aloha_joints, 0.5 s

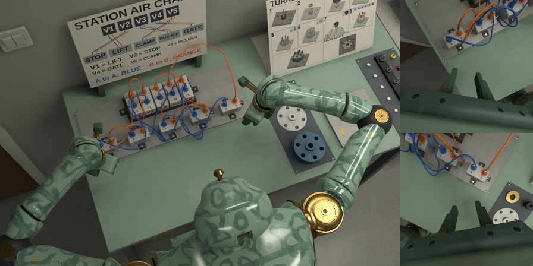R joints 105 61 -88 120 121 -98 50, 466 -237 139, 17 14 -98, 64 -77 0, 41. L joints 102 60 -85 119 121 -100 50, 468 235 139, 16 -15 -98, -65 -76 0, 41. Torso joints 275. Base. Camera -50 175 1461, 36 -17 -92, -36 -93 3
[1.785, 1.049, -1.483, 2.086, 2.118, -1.752, 0.873, 0.37, 1.834, 1.060, -1.542, 2.096, 2.112, -1.718, 0.871, 0.37, 0.275, 0.000, 0.000, 0.000]

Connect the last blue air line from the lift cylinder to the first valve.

[1.775, 1.044, -1.490, 2.086, 2.103, -1.750, 0.876, 0.37, 1.822, 1.062, -1.548, 2.095, 2.100, -1.714, 0.866, 0.37, 0.275, 0.000, 0.000, 0.000]
